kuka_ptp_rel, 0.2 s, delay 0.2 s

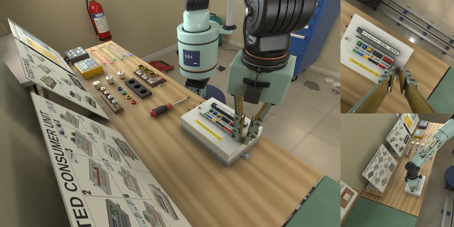R joints -29 51 70 0 58 32, 871 461 93, 0 0 -100, 6 100 0, 13. Torso joints 41. Base. Camera 1275 465 534, -63 -39 -67, -44 89 -10

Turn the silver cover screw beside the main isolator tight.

PTP_REL {A1 -0.15, A2 0.09, A3 -0.13, A4 0.05, A5 0.03, A6 -17.45}
